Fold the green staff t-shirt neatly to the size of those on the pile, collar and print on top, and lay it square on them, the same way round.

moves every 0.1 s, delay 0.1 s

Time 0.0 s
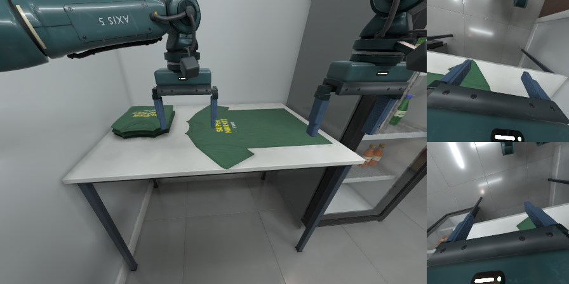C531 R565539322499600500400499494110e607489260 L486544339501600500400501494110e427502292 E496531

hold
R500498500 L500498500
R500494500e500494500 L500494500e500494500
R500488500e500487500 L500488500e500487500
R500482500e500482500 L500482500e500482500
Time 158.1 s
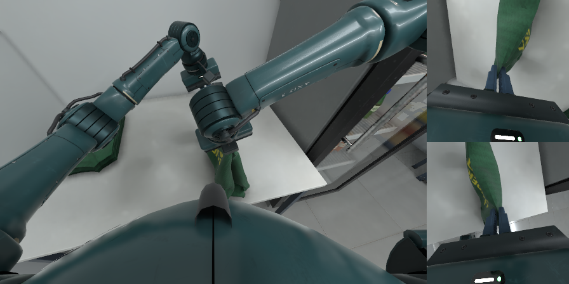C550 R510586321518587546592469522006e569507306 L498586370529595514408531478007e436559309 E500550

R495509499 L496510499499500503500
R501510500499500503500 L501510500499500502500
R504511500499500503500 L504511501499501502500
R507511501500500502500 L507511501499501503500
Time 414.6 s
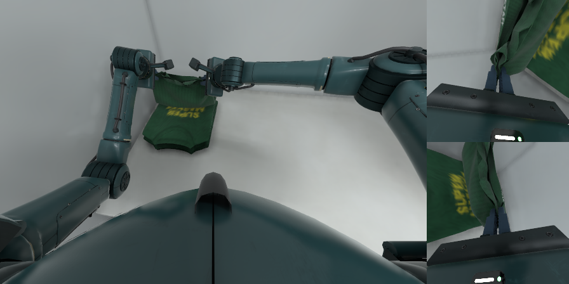C552 R490584388458555573510423563005e577537311 L445584396497564577489577437007e436590291 E500552

R499502497 L500502497
R499505495499500500500 L499505494499500500500
R499508492498500500500 L498508491498500500500
R498509489497500501500e503500499 L498509489497499501500
R497512486496500501500 L498512487496499501500e495506493
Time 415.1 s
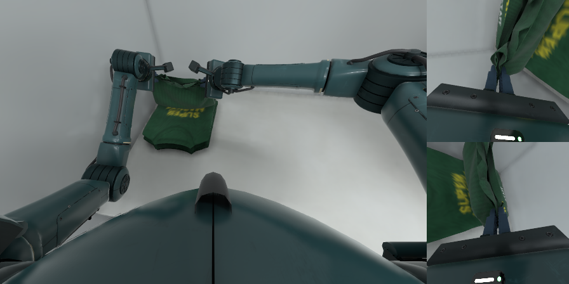C552 R490586386458555572510424564005e577538311 L445586393497565576489576436007e435591290 E500552

R498513485496500500500 L498514485496500500500
R497514484496499500500 L497514484496500500500
R498514485496499501500 L497515484496499501500
R498514485496500501500 L497514485496499501500
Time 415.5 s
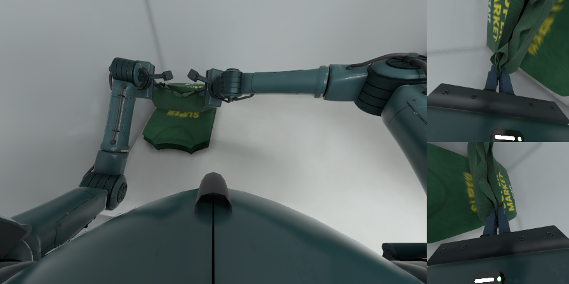C552 R489591380457559569511428568005e578539311 L444591387496569573489572431007e433595286 E500552

R498514484496500500500 L498514484496500501500
R497514483495499500500 L497514483496500500500
R497515484495499501500 L497514483496500500500
R497514485496500501500 L497515484495499501500
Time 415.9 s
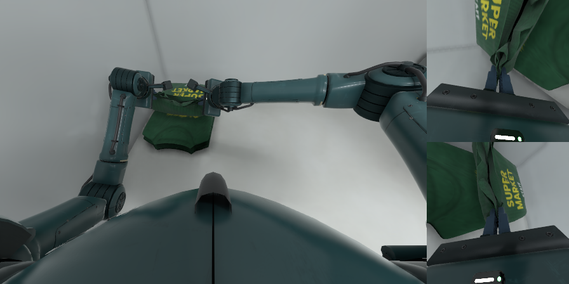C552 R488597373457563565511432573005e579542310 L443597380495572569489568428007e433598281 E500552

R497514485496500500500 L498515484495499501500
R497514484496499500500 L498514484496500501500
R497514484496499501500 L497514484496500501500
R498513486496500501500 L497512486496499500500
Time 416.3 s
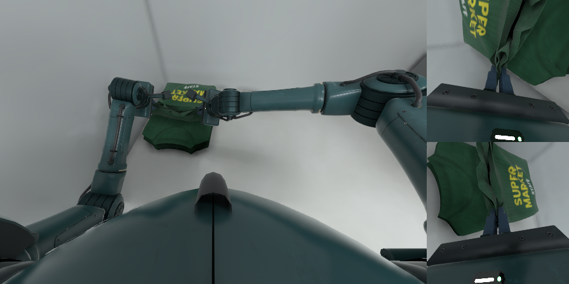C552 R486603366456566561511437577005e579546310 L442604373494576564488563423007e432602276 E500552

R498511487497500501500e499502500 L498511488496499500500
R499508491498500500500e500500500 L499509491
R499505494498500500500 L499506493
R499503496 L499503496499500500500
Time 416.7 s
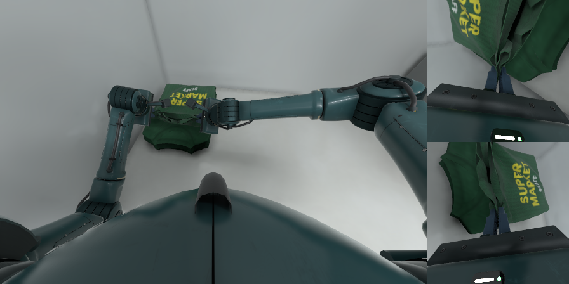C552 R486608361455568558512440579005e580548309 L441608368493579561489560421007e431604272 E500552

R500501498
hold
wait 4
R501500500
hold
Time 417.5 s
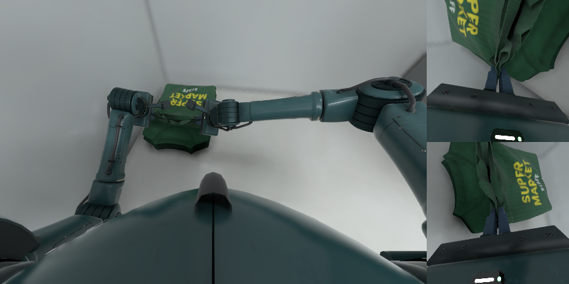C552 R486609360455568557512441580005e580548309 L440609367493580560489559420007e431604271 E500552

hold
hold
R500501498 L500500499
R499502496 L500501498500501500500
R499503493500501500500 L499503496500502500500
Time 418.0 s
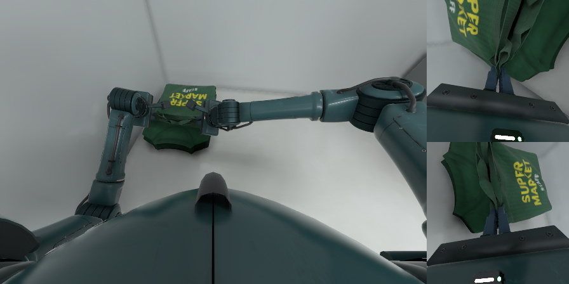C552 R486609360455568557512441580005e580548309 L441609366493580560489559420007e431604271 E500552

R499503492500502500500 L499503495500502500500
R499504491500503500500 L499504494500502500500
R498504490500503500500 L499505494499503501500e493501494
R498505489499503500500 L499505494499503501500e492501494
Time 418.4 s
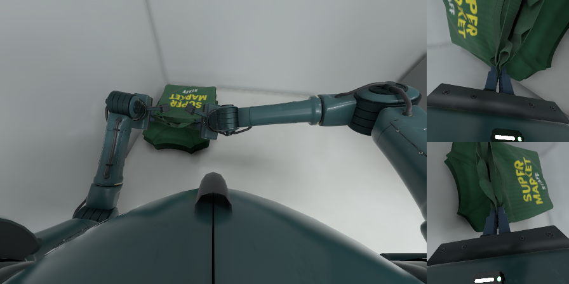C552 R485610357456568559514441579005e580551309 L440610364495580560486559421007e430605269 E500552

R498504490499503500500 L499504495500502500500
R499504490500502500500 L499505495500502500500
R499505491500502500500 L499505495500502500500
R499505492500502500500 L499505495500502500500
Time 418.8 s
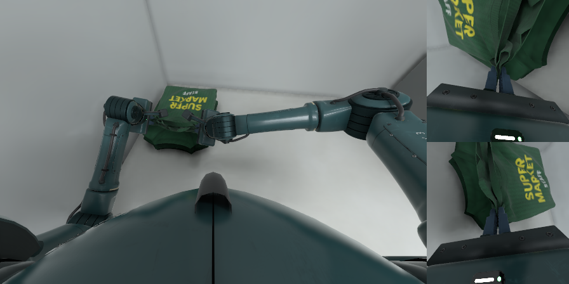C552 R485612353459568560517441579005e579554308 L440613362497580560483559421007e427606266 E500552

R498505492499503500500 L500505495500503500500
R499505493 L500504496
R499504494500502500500 L500503497499502500500
R500503495 L500503498
